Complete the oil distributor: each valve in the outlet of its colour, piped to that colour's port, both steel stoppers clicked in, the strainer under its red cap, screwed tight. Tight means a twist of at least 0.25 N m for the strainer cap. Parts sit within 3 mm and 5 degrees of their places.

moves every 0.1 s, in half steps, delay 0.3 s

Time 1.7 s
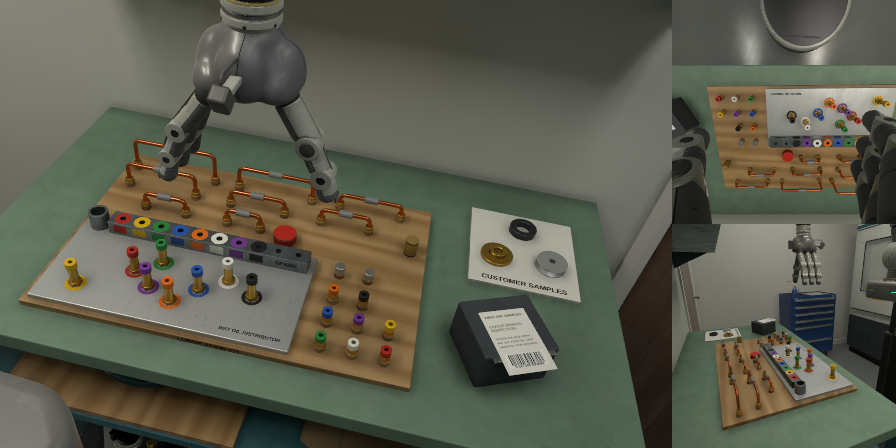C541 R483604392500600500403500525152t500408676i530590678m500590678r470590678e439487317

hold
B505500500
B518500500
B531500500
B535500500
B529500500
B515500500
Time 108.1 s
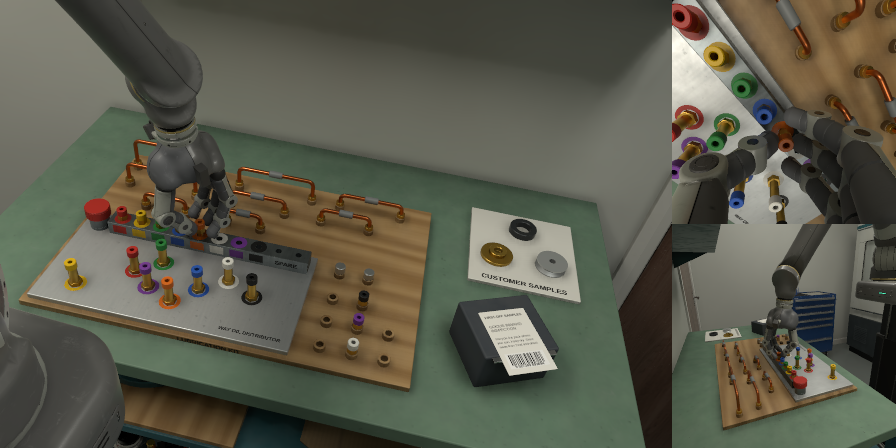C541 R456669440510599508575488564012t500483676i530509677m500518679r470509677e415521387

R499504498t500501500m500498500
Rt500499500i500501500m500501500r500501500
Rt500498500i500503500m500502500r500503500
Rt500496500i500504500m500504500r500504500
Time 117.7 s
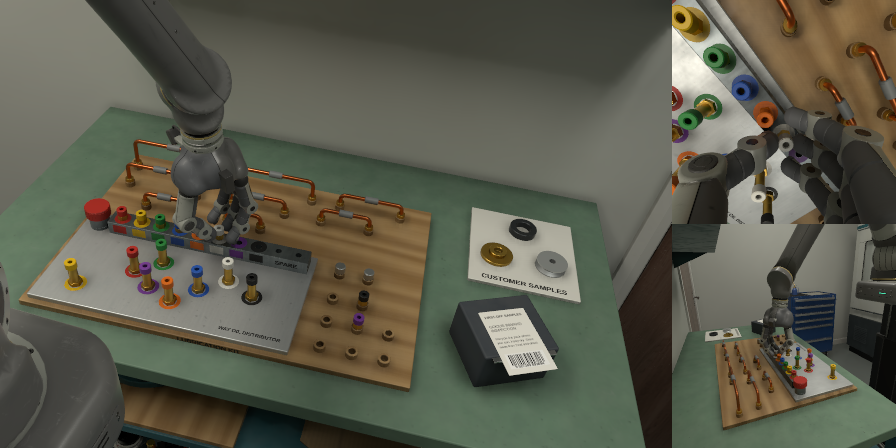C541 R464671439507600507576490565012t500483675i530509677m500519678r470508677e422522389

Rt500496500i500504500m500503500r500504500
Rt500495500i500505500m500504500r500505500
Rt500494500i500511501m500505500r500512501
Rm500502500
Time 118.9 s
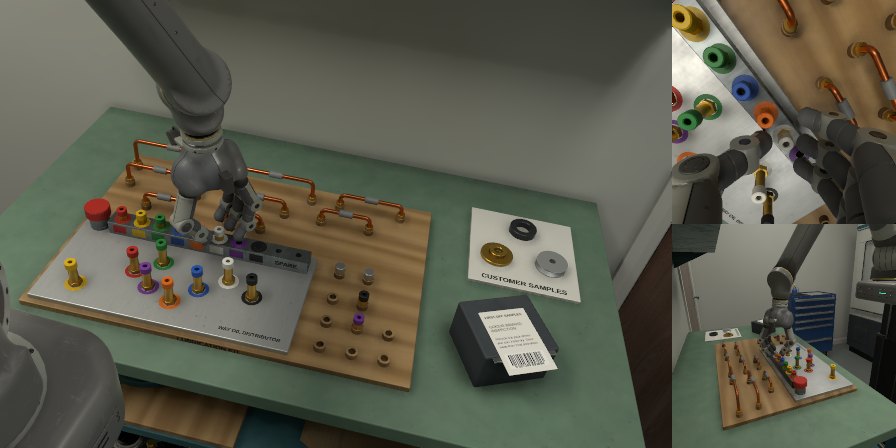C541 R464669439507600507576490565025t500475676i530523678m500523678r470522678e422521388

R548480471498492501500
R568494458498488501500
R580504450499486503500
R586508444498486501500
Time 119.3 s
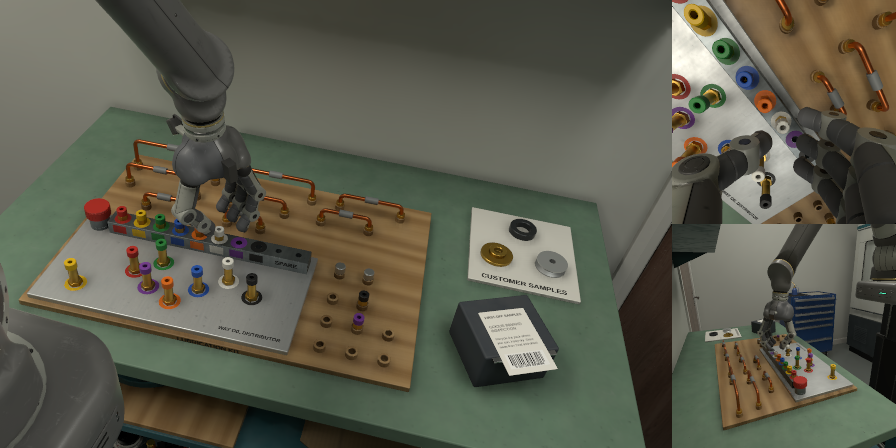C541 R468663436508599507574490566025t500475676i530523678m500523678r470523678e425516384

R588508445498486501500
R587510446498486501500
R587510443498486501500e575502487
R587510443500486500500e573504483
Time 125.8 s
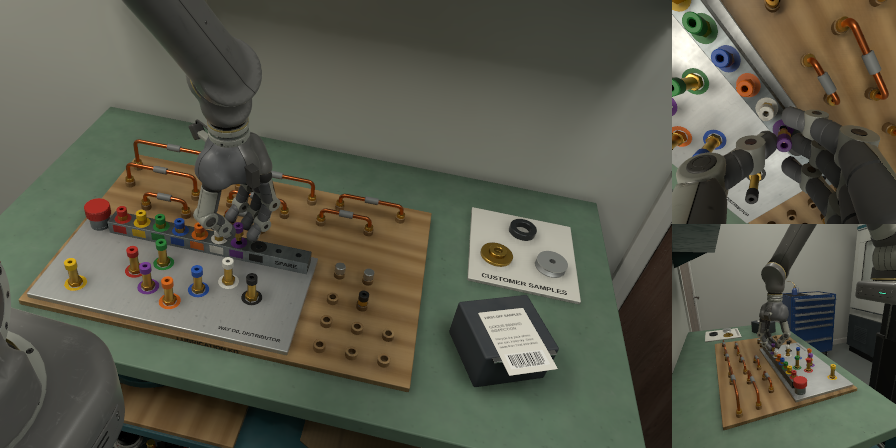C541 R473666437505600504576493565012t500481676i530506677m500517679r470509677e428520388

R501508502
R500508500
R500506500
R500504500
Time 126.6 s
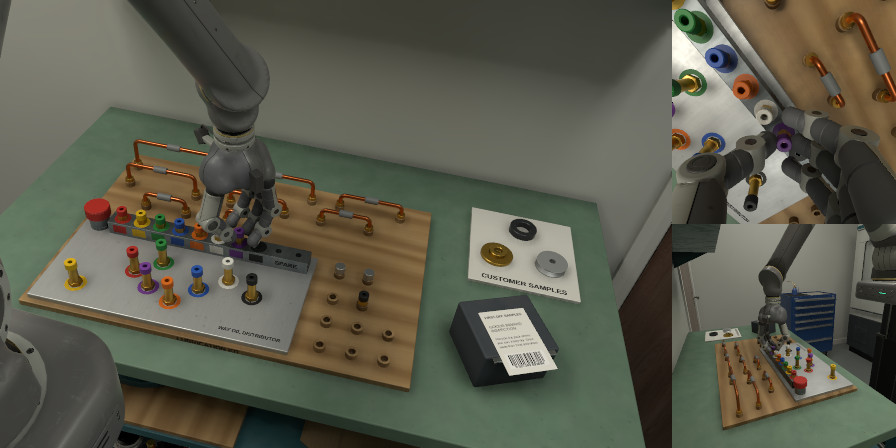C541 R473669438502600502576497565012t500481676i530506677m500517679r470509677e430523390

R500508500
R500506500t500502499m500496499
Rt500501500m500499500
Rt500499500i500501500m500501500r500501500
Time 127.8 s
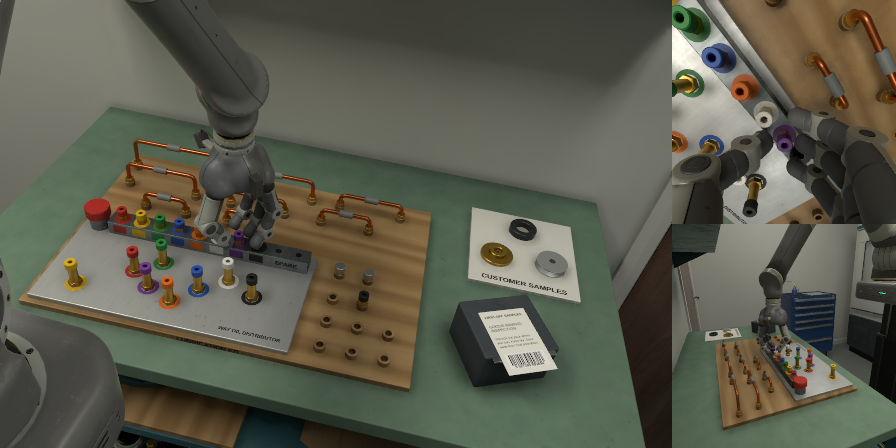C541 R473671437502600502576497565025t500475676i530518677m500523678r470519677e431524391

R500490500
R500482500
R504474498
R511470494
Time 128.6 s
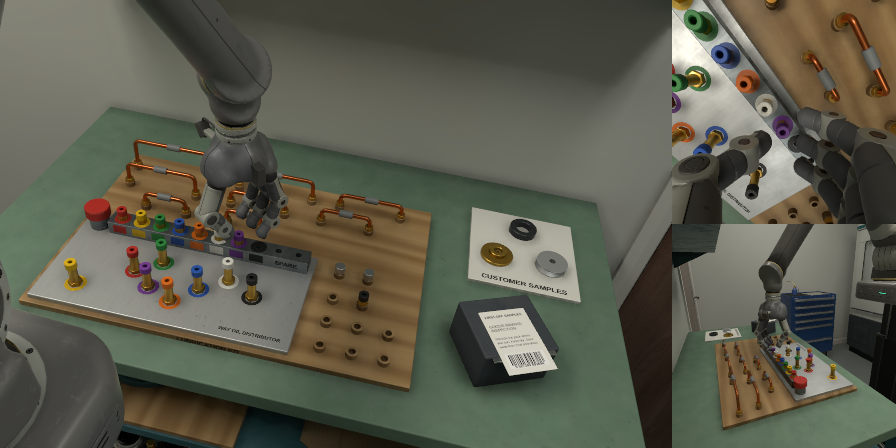C541 R474665437502600502576497565025t500475676i530522678m500523678r470523678e430520389

R592510459502496499500e560504497
R592510456502496499500
R591512457501496497500
R593510458501496497500
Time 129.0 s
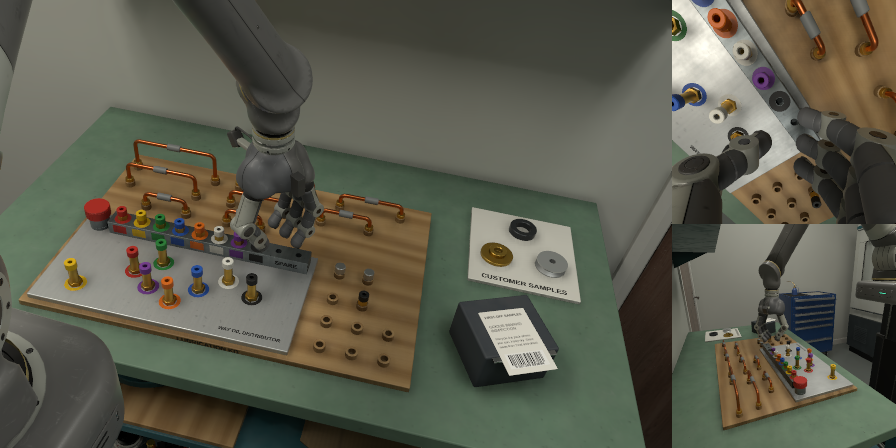C541 R494664428503600503574496567025t500475676i530522678m500523678r470523678e443519387

R590510460502496499500
R582510462502496499500
R565512469501496497500
R549514478
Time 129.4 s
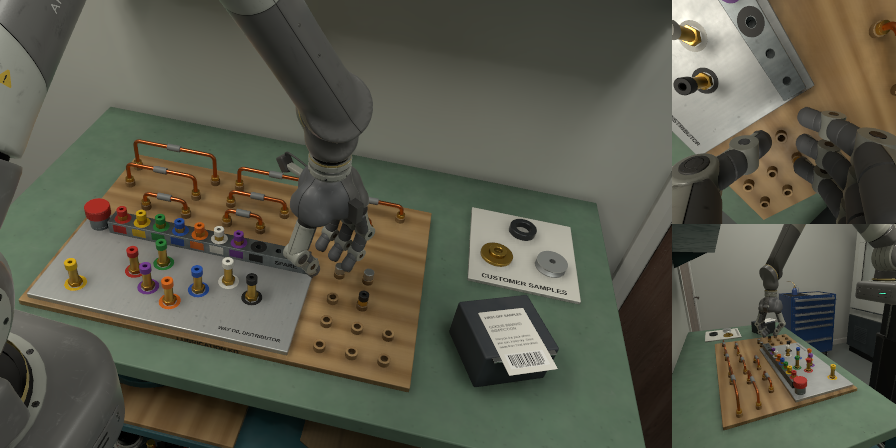C541 R512667420504600504572495569025t500475676i530522678m500523678r470523678e454520385

R529516486
R514516492502500499500
R505508497
hold
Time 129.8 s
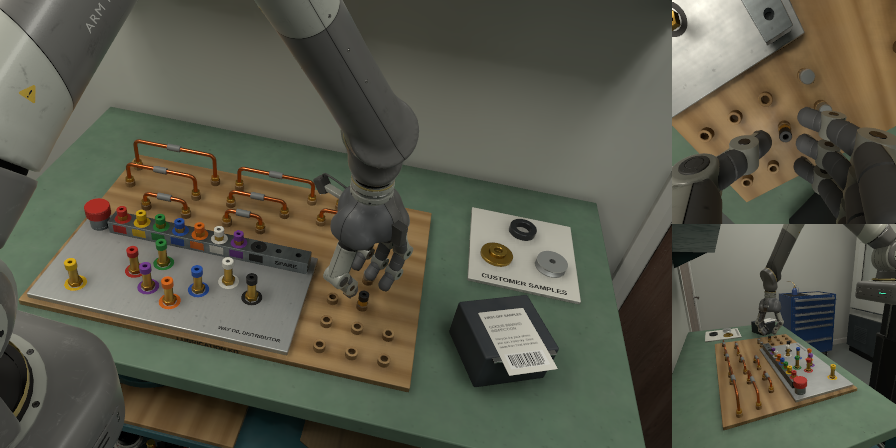C541 R525670414505600504570494571025t500475676i530522678m500523678r470523678e466523383

hold
hold
R499506503
R499514503
R500520500
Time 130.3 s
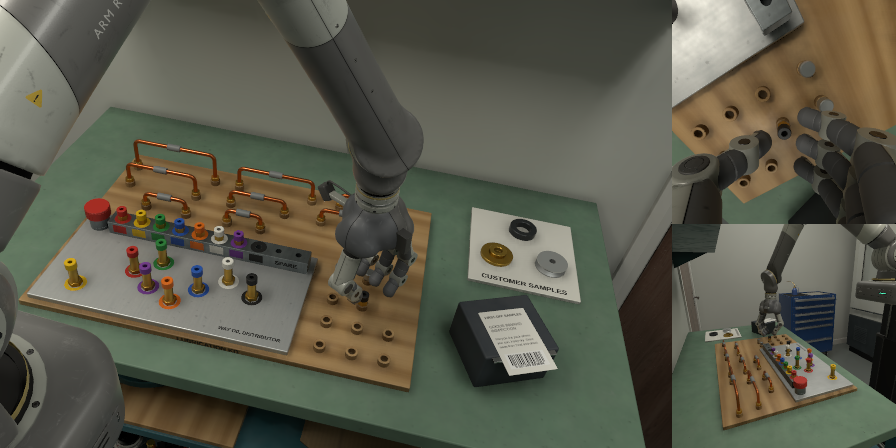C541 R526671413505600505570493571025t500475676i530522678m500523678r470523678e468524383

R500522500
R500518500
R500512500
R500506500
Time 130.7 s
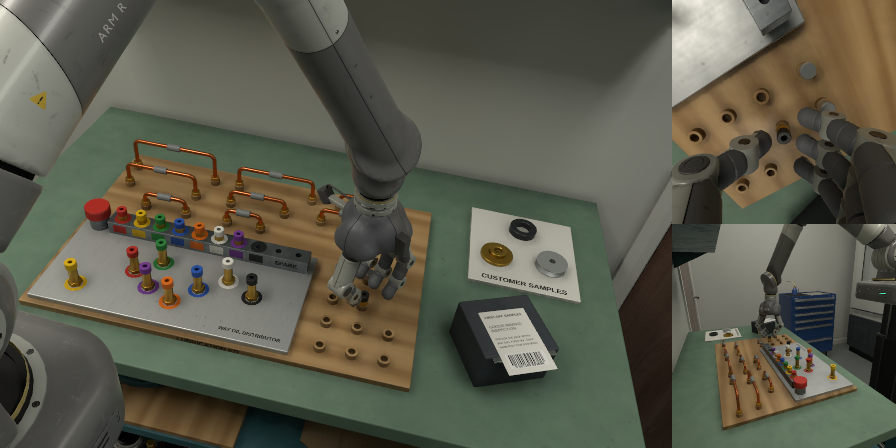C541 R526675413505600505570493571025t500475676i530522678m500523678r470523678e470527384

hold
hold
R499500498t500505500i500495500m500495500r500495500
hold
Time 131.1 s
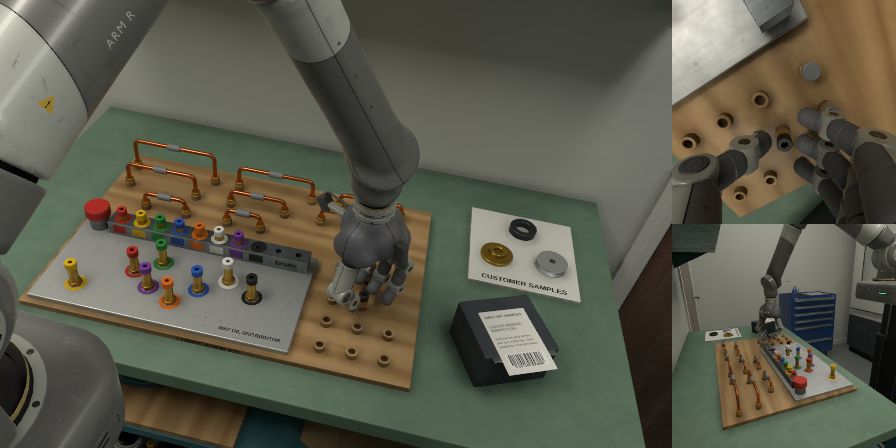C541 R526677414505600505570493571025t500475676i530522678m500523678r470523678e471528385

Rt500505500i500495500m500495500
Rt500505500i500494500m500495500r500495500
Rt500505500i500495500m500495500r500495500
Rt500505500i500494500m500499500
Rt500499500i500494500r500495500
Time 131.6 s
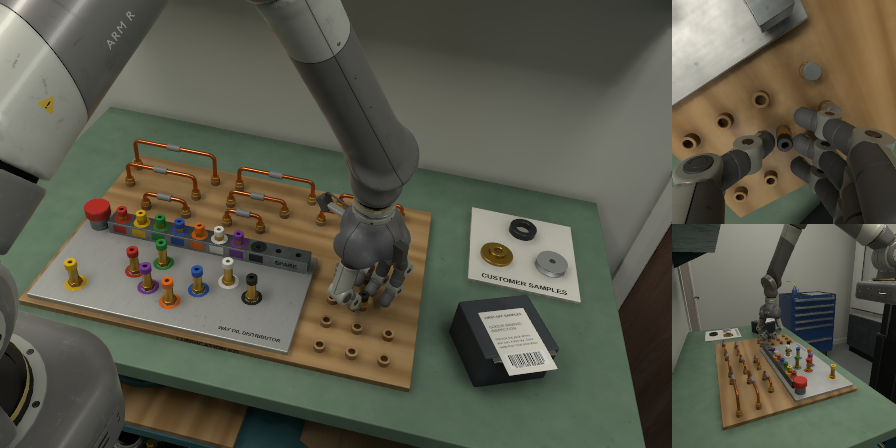C541 R526677413505600505570493571017t500479676i530518678m500519678r470519678e471528385

Ri500494500m500500499r500495500
Ri500495499r500495500
Ri500496500r500495500
Rt500503499i500499499m500498499r500500499
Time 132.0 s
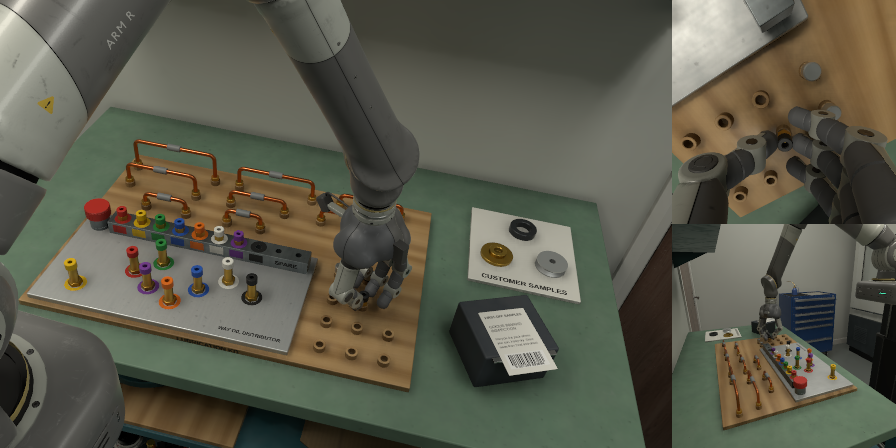C541 R526677413505600505570493571014t500481676i530511678m500518679r470513678e471528385

Rt500505498i500499499m500497499r500500499
R500496500
R500488500t500504499
R500478500
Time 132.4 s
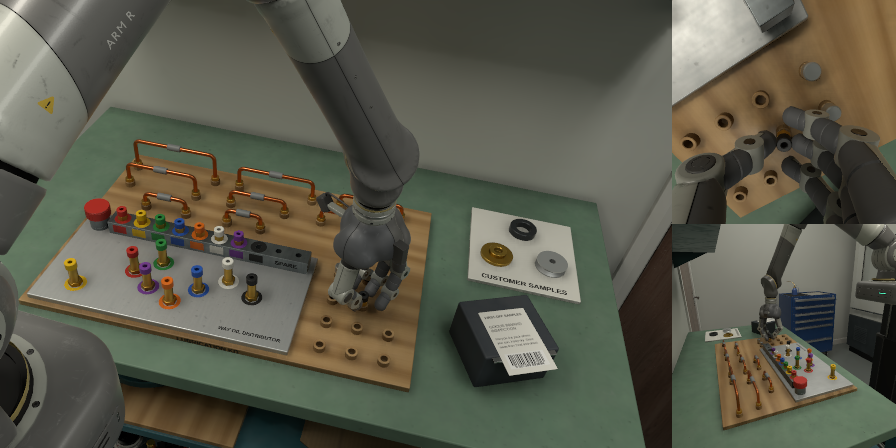C541 R526677413505600505570493571014t500480676i530507678m500518678r470509678e471528385

R500468500
R491464505
R477470512m500496499
R457476521500502500500e455484509
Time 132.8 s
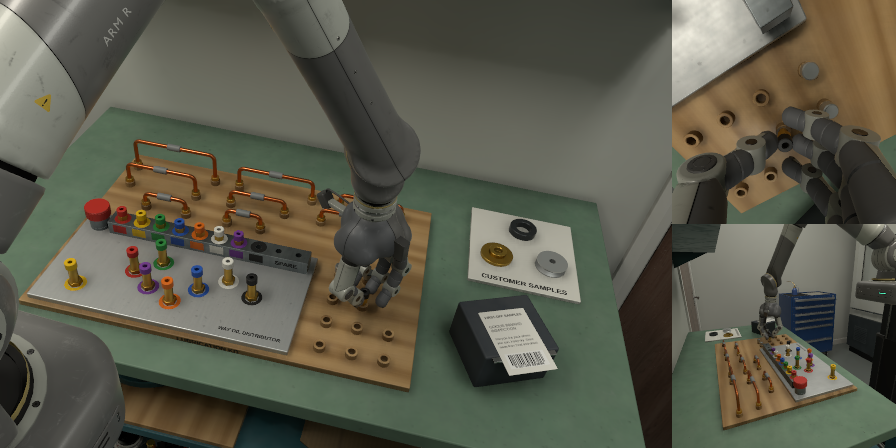C541 R526674413505600505570493571013t500482675i530506677m500518678r470509677e469525383

R438480529498504501500e441486514
R425482539498504501500
R417484541500506500500
R413486541
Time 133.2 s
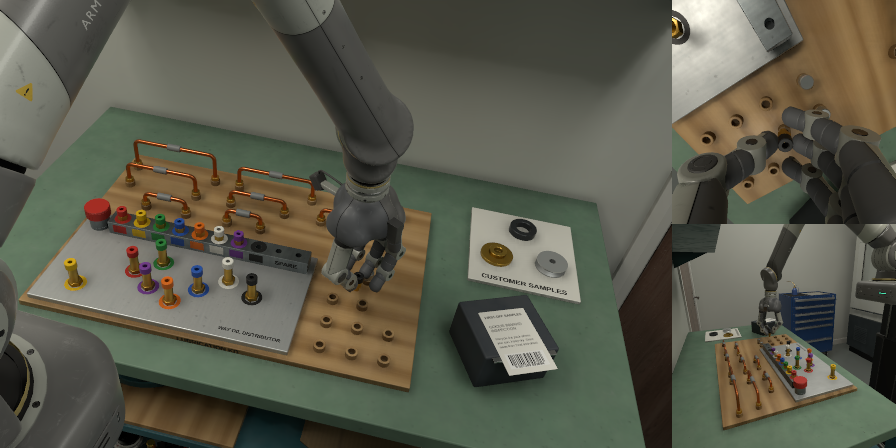C541 R519667417505600505571493570013t500482676i530506677m500518678r470509677e460521384

R412486543500504500500
R416490542498506501500
R423496538
R436504533500502500500
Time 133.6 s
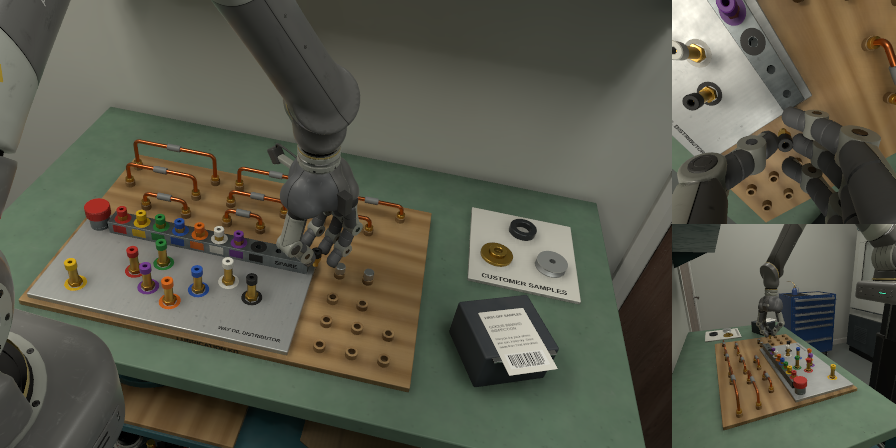C541 R503664425505600505573493568013t500482676i530506677m500518678r470509677e449518385

R450510525500502500500
R466514516500502500500
R484516509
R495512503
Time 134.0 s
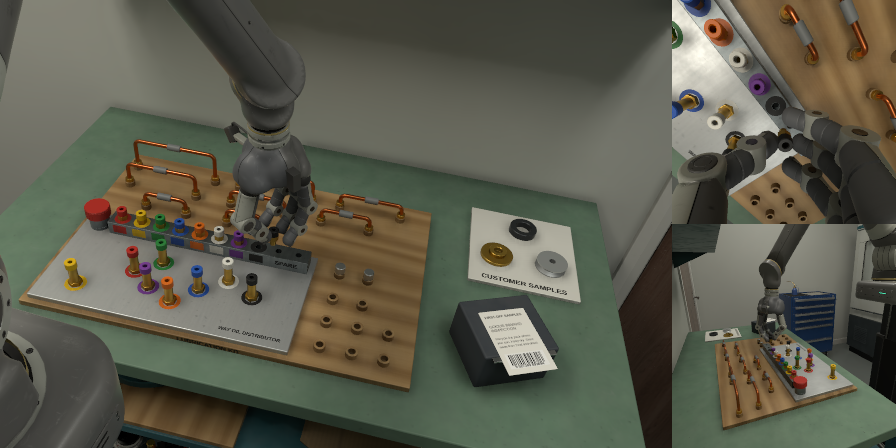C541 R486663433505600504575493566013t500482676i530506677m500518678r470509677e436518387

hold
R500500500
hold
hold
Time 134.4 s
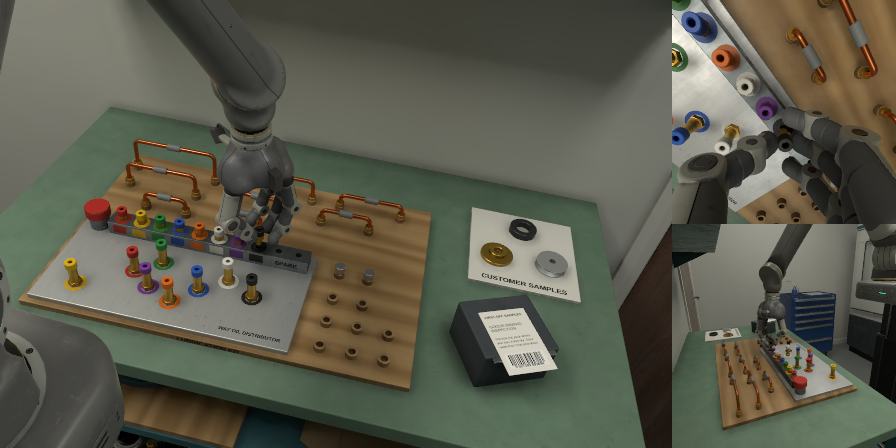C541 R481666436505600504576493565013t500482676i530506677m500518678r470509677e433521389

R500504500504500498500
R499506498504502495500
R499508498
R498508501501500497500
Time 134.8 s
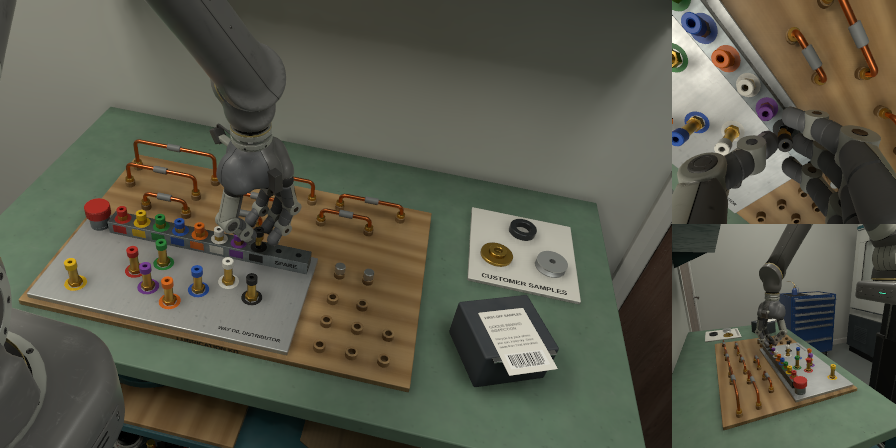C541 R481667436506600505576492565012t500482676i530506677m500518678r470509677e433520389

R500508500
R500506500
R500504500
hold
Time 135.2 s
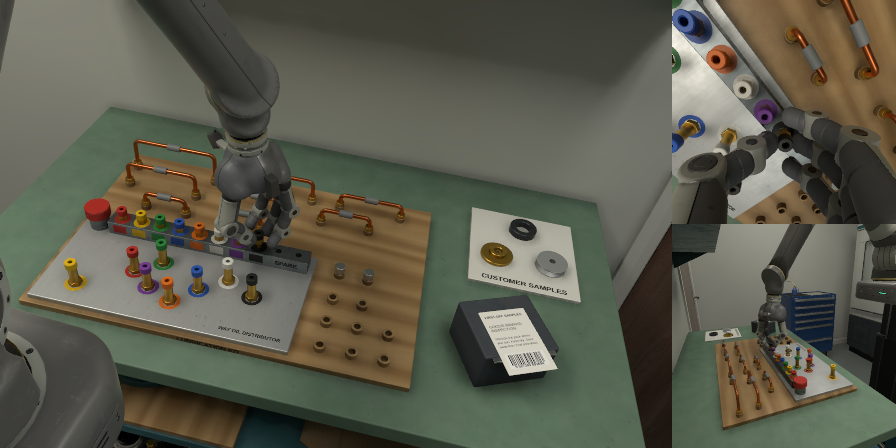C541 R481669436508599506576490564013t500482676i530506677m500518678r470509677e433521389

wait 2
R500502500
R500506500
R500508500
R500506500t500501500
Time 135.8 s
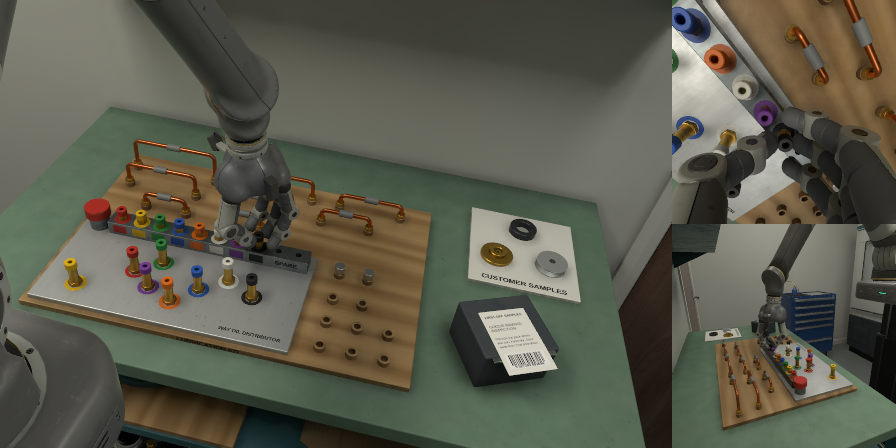C541 R481669436508599506576490564013t500482676i530506677m500518678r470509677e433521389

Rm500499500
Rt500499500i500501500m500501500r500501500
Rt500498500i500503500m500503500r500503500
Rt500496500i500504500m500504500r500504500
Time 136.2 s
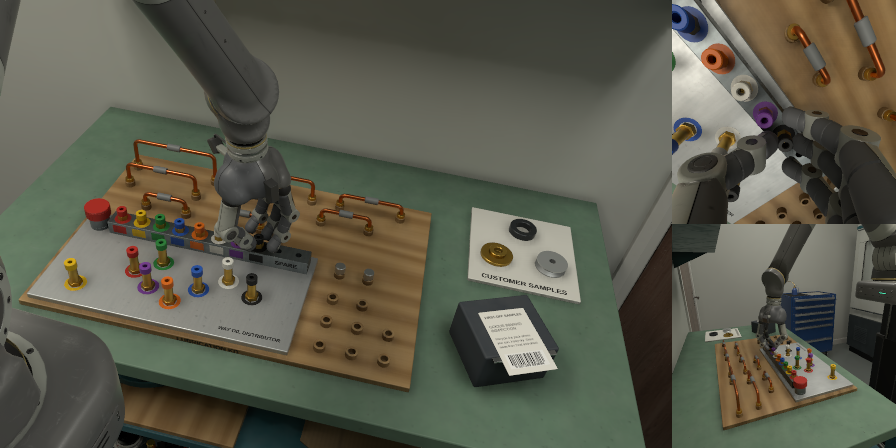C541 R481671436508599506576490564013t500482676i530506677m500518678r470509677e433522390

Rt500495500i500505500m500505500r500505500
Rt500495500i500513501m500505500r500510501
Ri500512501m500501500r500510501
Ri500510501
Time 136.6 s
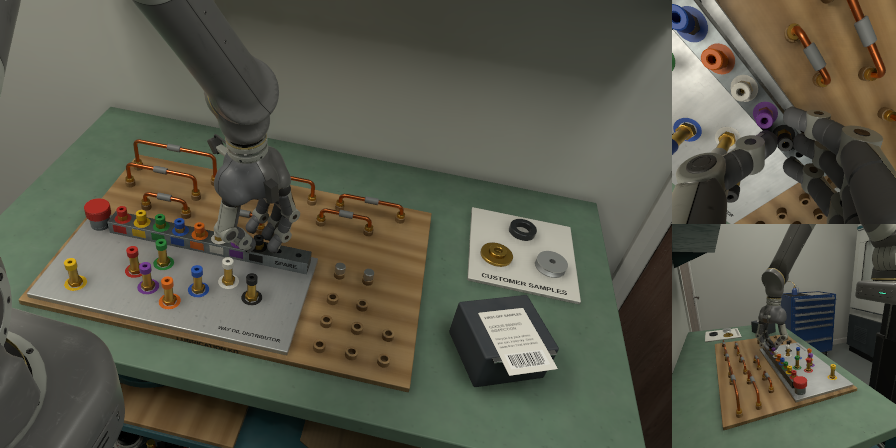C541 R481671436508599506576490564018t500480676i530509677m500521678r470512677e433522390

hold
Rt500499500
R500492500i500501500
R502482499t500499500i500501500r500501500
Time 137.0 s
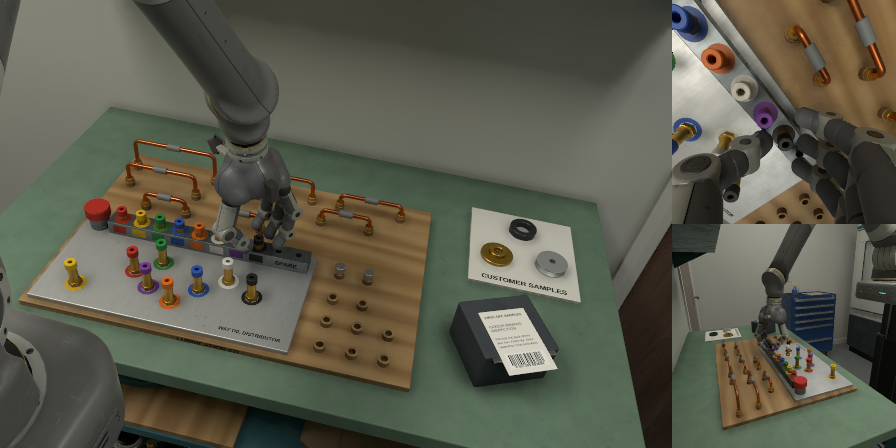C541 R481671436508599506576490564025t500476676i530521678m500523678r470522678e433522390

R504472498i500501500
R512468498
R536476494e512492493
R560488492499500503500e532502501
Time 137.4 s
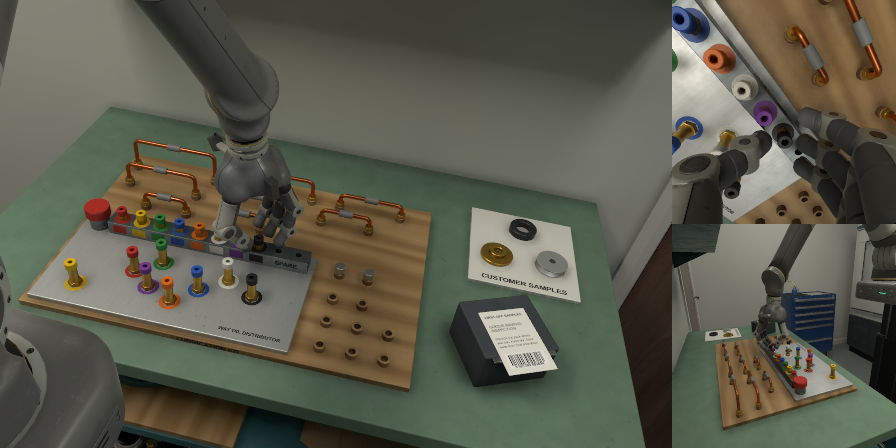C541 R481669436508599506576490564025t500475676i530523678m500523678r470523678e433521389

R581502490
R597512486498500501500
R602516483498500501500
R601518484
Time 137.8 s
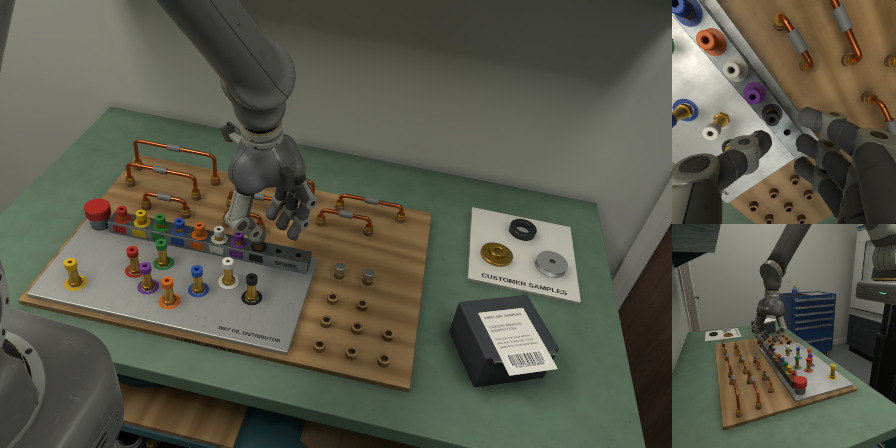C541 R488664435508600506576490564025t500475676i530523678m500523678r470523678e436519388

R599518485499500503500
R593516486
R573516488
R552518490
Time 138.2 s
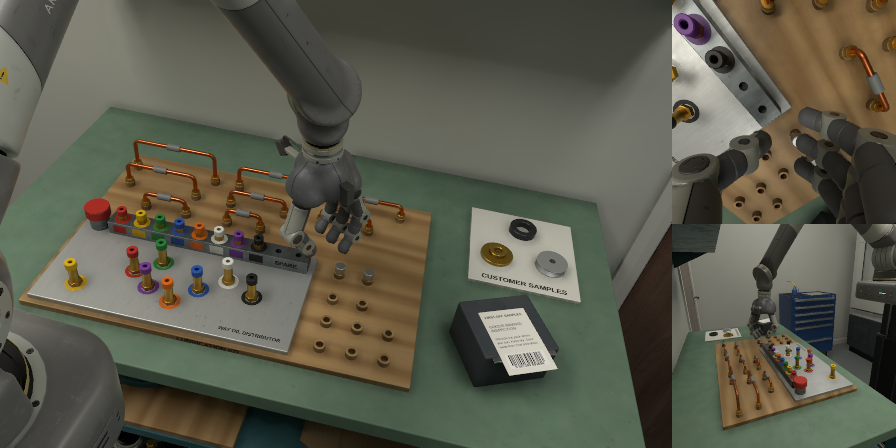C541 R513667431506600505576492565025t500475676i530523678m500523678r470523678e456527390

R529518495
R515516499
R506508499
R502502499500500500500
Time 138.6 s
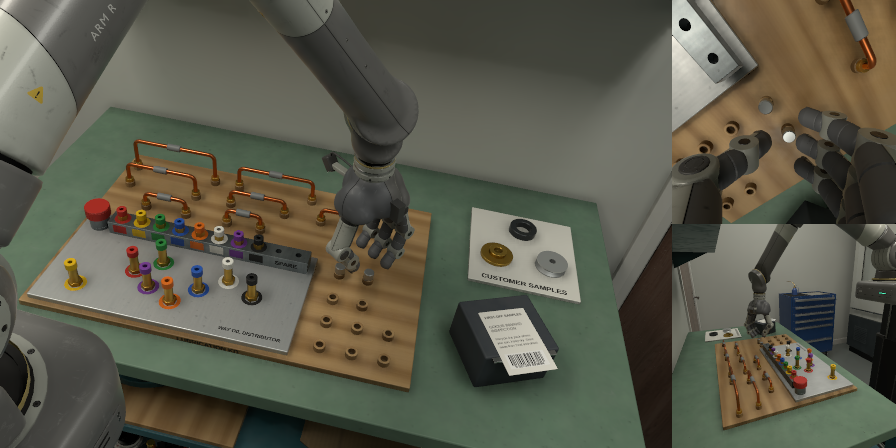C541 R528671428505600504576493565025t500475676i530523678m500523678r470523678e465532390

hold
hold
R498506501
R498514501
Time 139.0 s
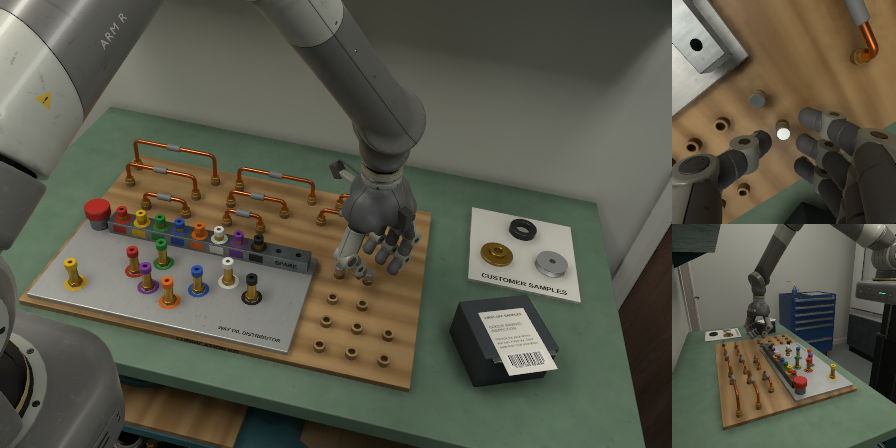C541 R529673428505600505576493565025t500475676i530523678m500523678r470523678e466533391

R498520501
R500522500
R500518500
R499514498
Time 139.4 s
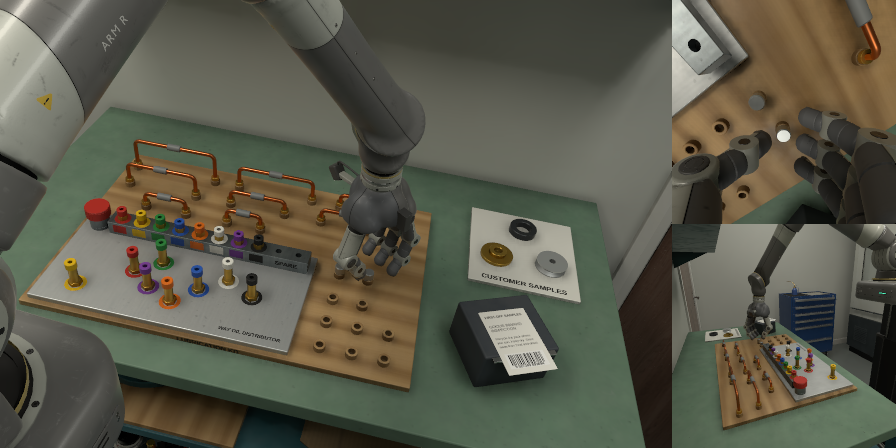C541 R529675428505600504576493565025t500475676i530523678m500523678r470523678e467535391

hold
hold
hold
Rt500505500i500495500m500494500r500495500
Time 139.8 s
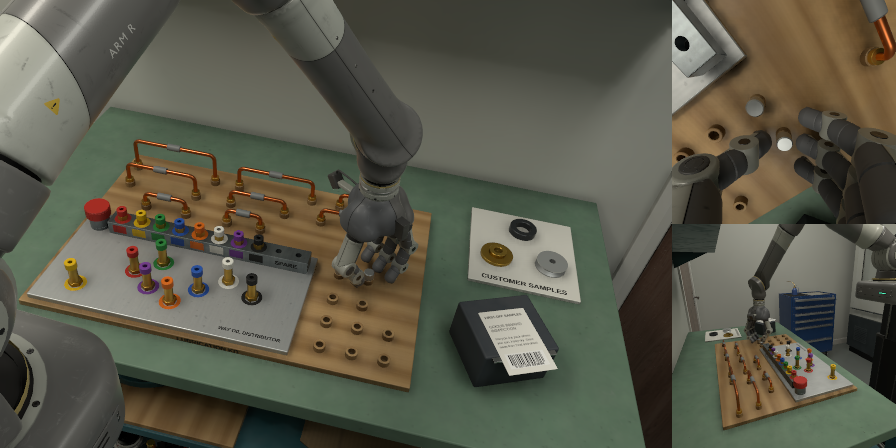C541 R529679428505600504576493565025t500475676i530523678m500523678r470523678e468537392

hold
Rt500505500i500495500m500494500r500495500
Rt500505500i500495500m500494500r500495500
R500500500t500505500i500495500m500499500r500495500
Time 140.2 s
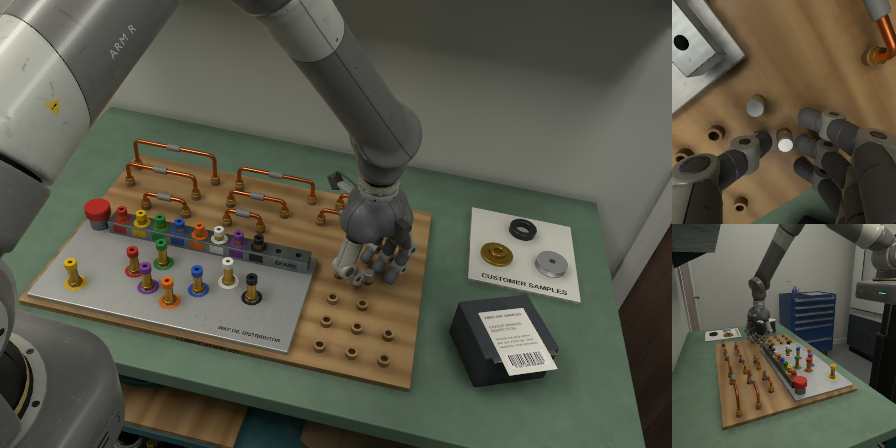C541 R529679428505600505576493565019t500477676i530520678m500520678r470520678e468537392

Rt500501500i500495500m500500499r500495500
Ri500495500r500495500
Ri500495500r500495500
Ri500495500r500495500
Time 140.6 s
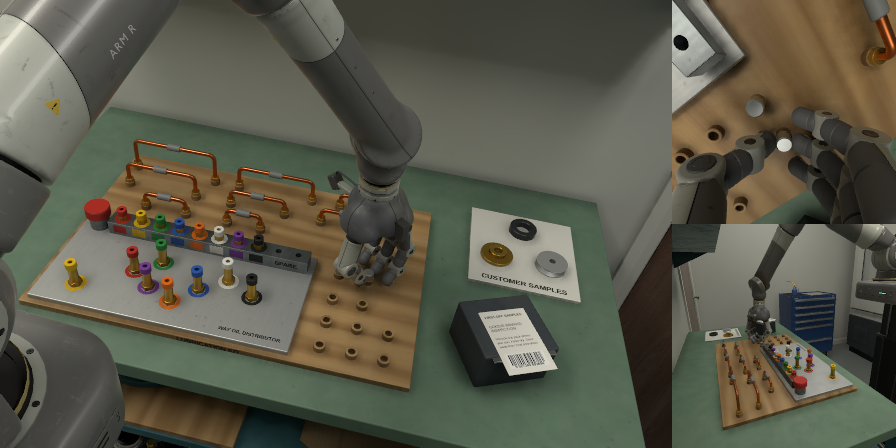C541 R529679428505600505576493565015t500480676i530515678m500519679r470515678e468537392

Ri500494500r500494500
Rt500504498i500499499m500498499r500499499
Rt500505498i500500499m500497499
R500496500
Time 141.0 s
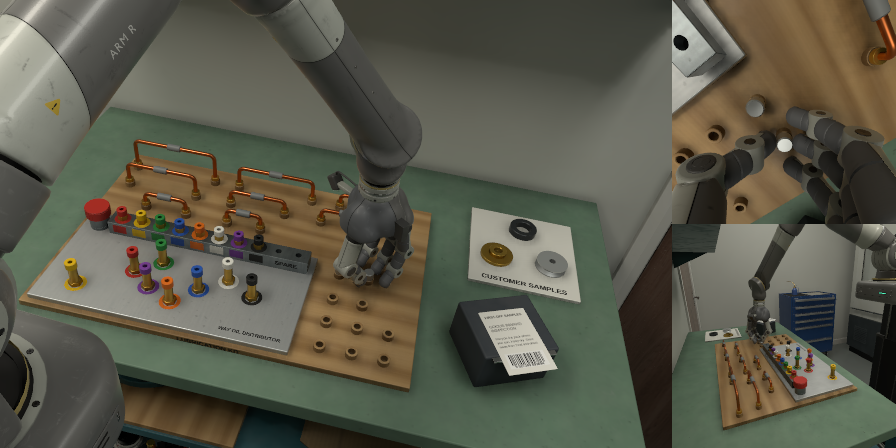C541 R529679428505600505576493565016t500480676i530510678m500519678r470510678e468537392

R500488500t500505499i500500499m500496499r500500499
R500478500t500504499i500499500r500499500
R500468500m500495499
R489464501e476478497
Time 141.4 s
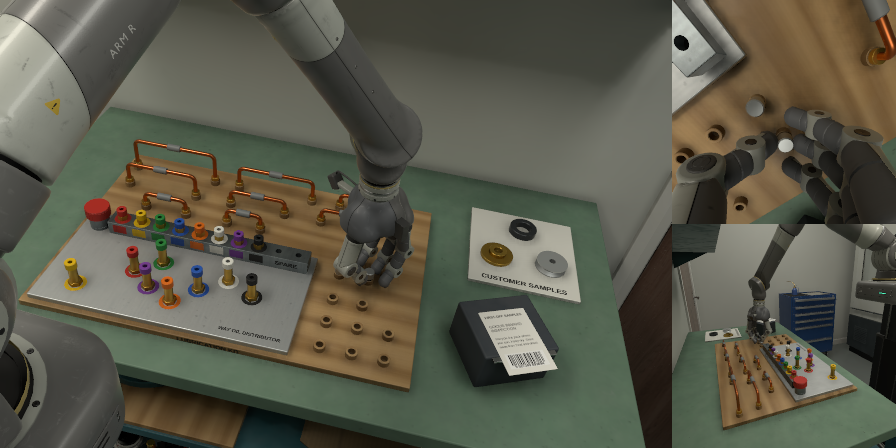C541 R529678428505600505576493565014t500482675i530509677m500519678r470509677e467536392

R472466504e467476498
R452474508
R432476510
R417478511
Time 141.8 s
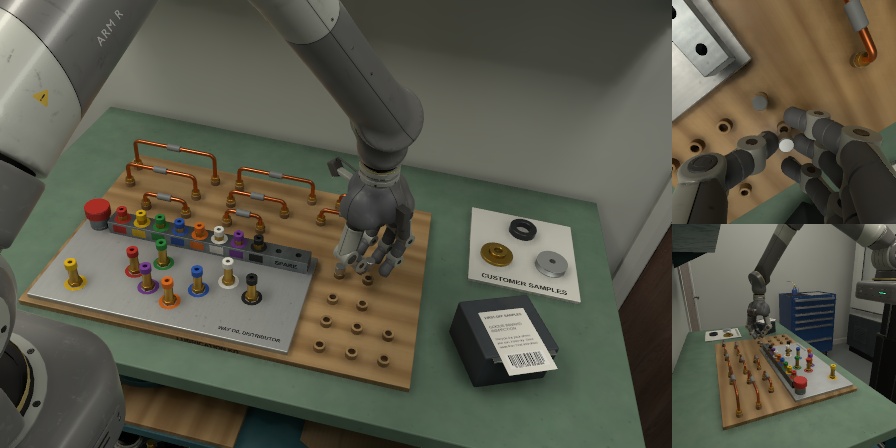C541 R526671429505600505576493565014t500482675i530508677m500520679r470508677e463531391

R409482513
R407486514
R414492513
R428500510
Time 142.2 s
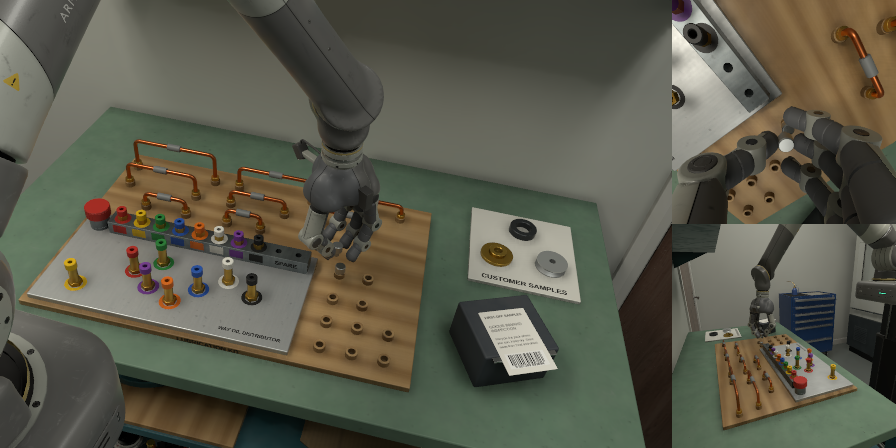C541 R511666431505600505576493565014t500482675i530508677m500520679r470508677e454525389

R445510507
R464514506
R481516503
R492512502
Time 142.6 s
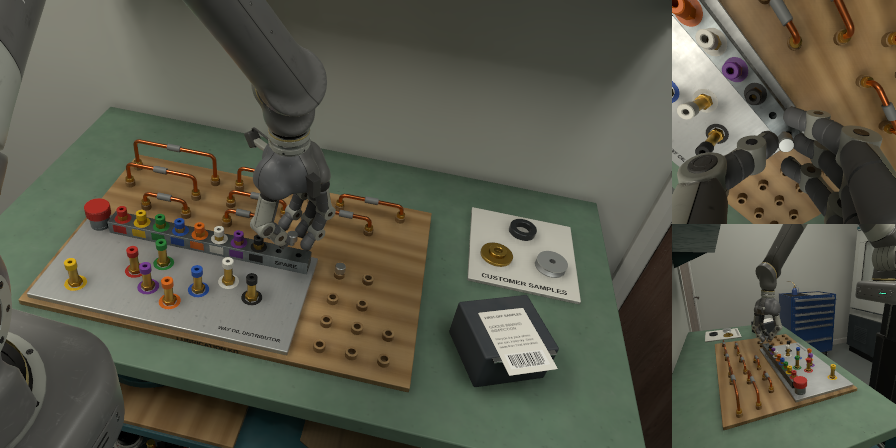C541 R494665433506600505576493565014t500482675i530508677m500520679r470508677e442521389

hold
hold
hold
R499504498504500495500
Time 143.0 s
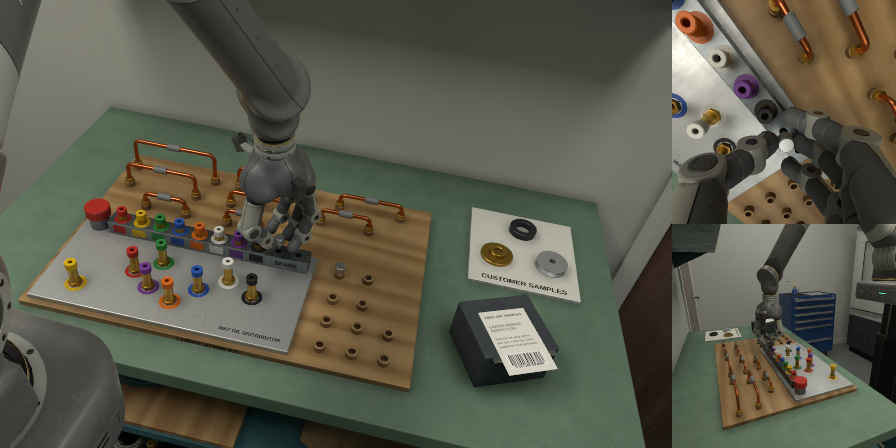C541 R490668434505600505576493565014t500482675i530508677m500520679r470508677e439522390

R496510497507500492500
R496510497505500493500
R500508500
R500508500
R500506500
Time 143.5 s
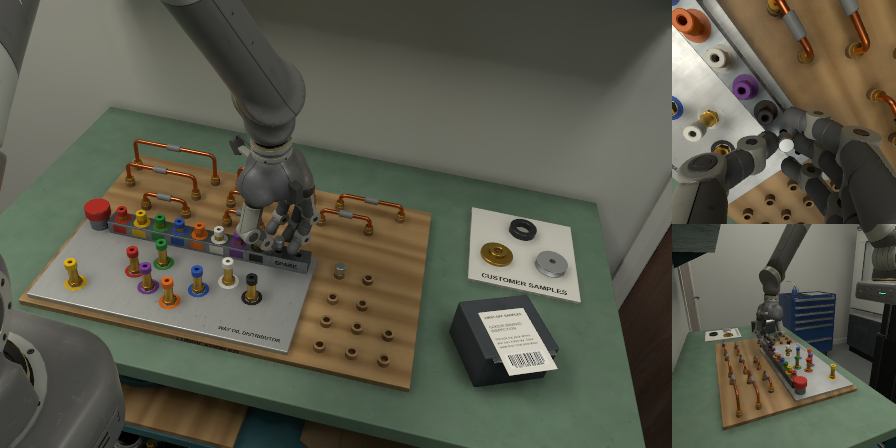C541 R489670434509599508576488564014t500482675i530508677m500520679r470508677e438522389

Rt500502500m500494498
hold
hold
hold
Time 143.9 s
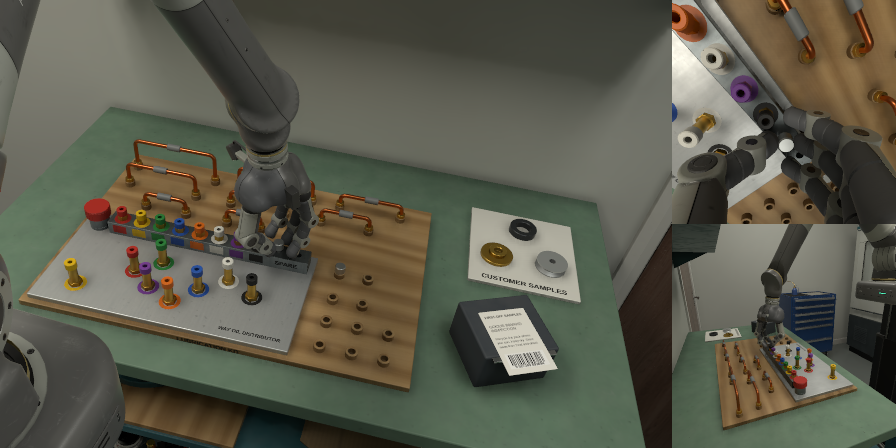C541 R489671434510599508575487564014t500482675i530508677m500520679r470508677e439523390

hold
hold
hold
hold
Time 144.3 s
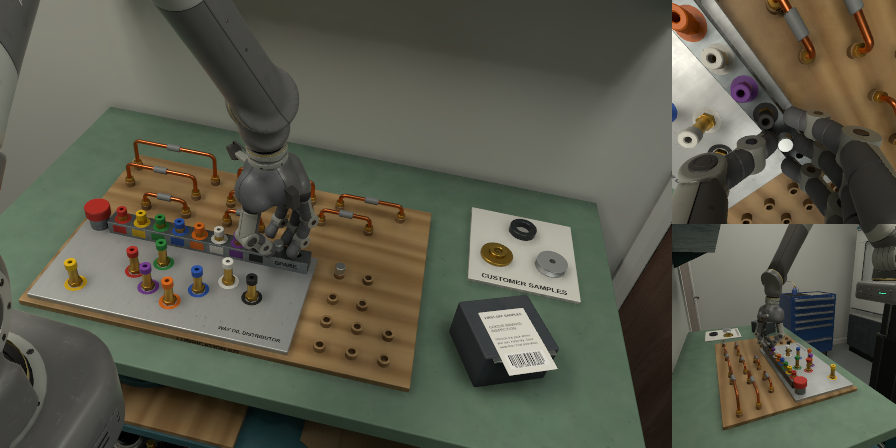C541 R489671434510599508575487564014t500482676i530508677m500519679r470508677e439523390

R500502500
hold
R500504500
Rm500496499
Rt500501500m500498500
Rt500499500i500501500m500501500r500501500
Rt500497500i500503500m500502500r500503500
Rt500496500i500504500m500503499r500504500
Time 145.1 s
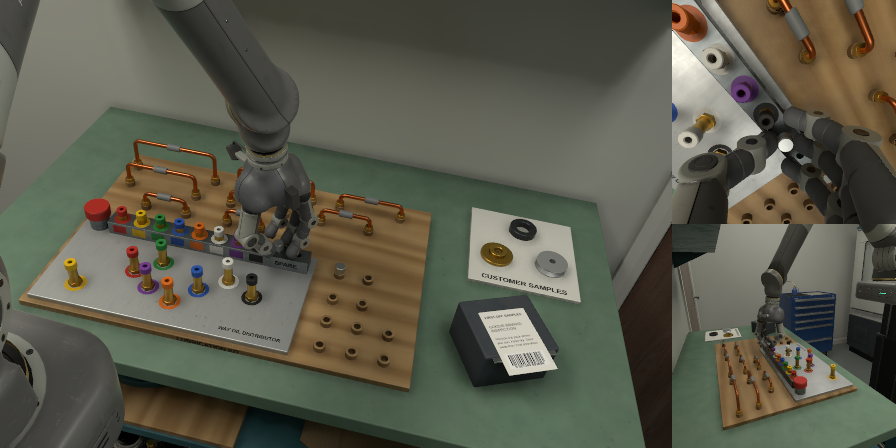C541 R489671434510599508575487564014t500482676i530508677m500519679r470508677e439523390

Rt500494500i500505500m500504499r500505500
Rt500489500i500513500m500507499r500512500
Rt500489501i500512501m500503500r500511501
Rt500489501m500499500r500509501
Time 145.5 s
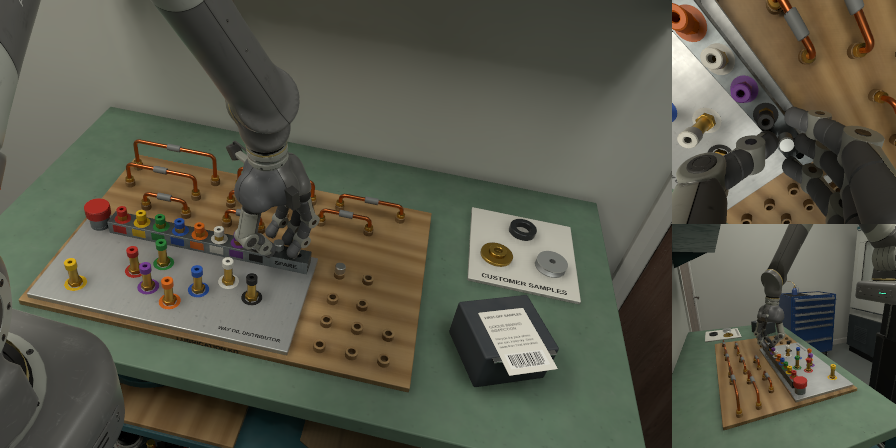C541 R489671434510599508575487564018t500481675i530511677m500522679r470511677e439523390

Rt500491501
Rt500499501r500502500
R502494499t500504500
R503486501
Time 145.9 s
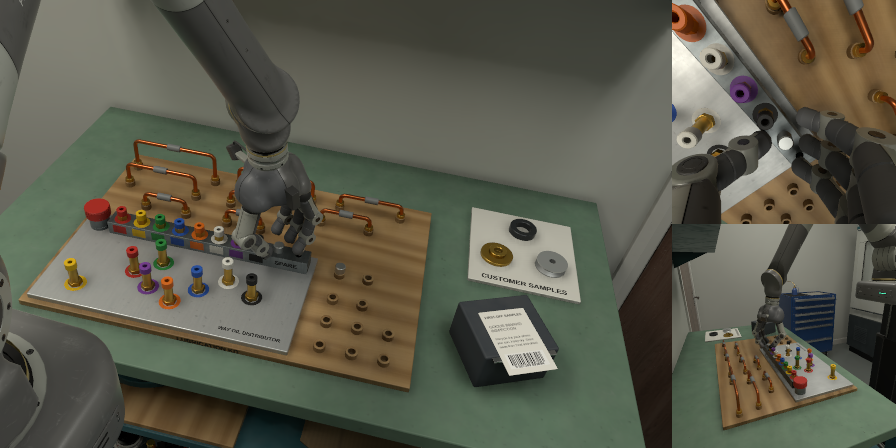C541 R489671434510599508575487564031t500471676i530522678m500525678r470522678e439523390

R508478507498500501500
R517474514496500505500
R525480521495500507500
R529492523495500507500
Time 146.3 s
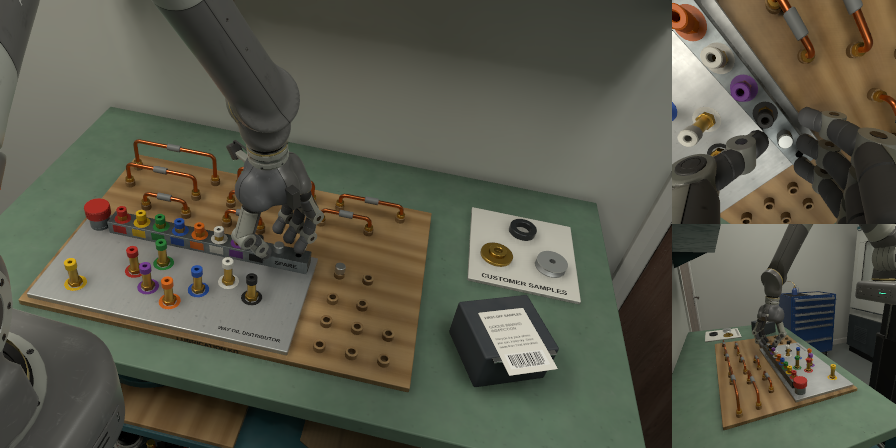C541 R490670434510599508575488564028t500473676i530523678m500523678r470523678e438522389

R522502515496500505500
R511508508497500504500
R502510504
R501512502
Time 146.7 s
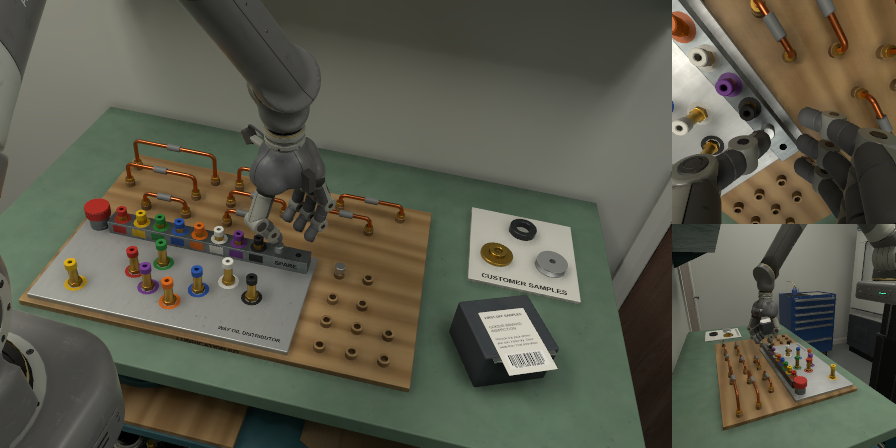C541 R495666438505600504576493565027t500473676i530523678m500523678r470523678e442525391

R501514502
R500520500
R500526500
R501528502e497518511
